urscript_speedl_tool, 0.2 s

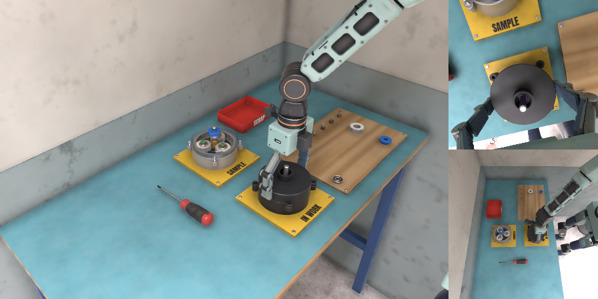R 146 663 742, 0 100 0, 70 0 72, 131. Base. Camera 1583, -1 60 80, 100 1 0

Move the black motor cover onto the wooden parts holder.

speedl(in_tool([0.000, 0.000, -0.033, 0.00, 0.00, 0.00]), a=5)
rq_move(30)
set_base([0.000, 0.000, 0.00])
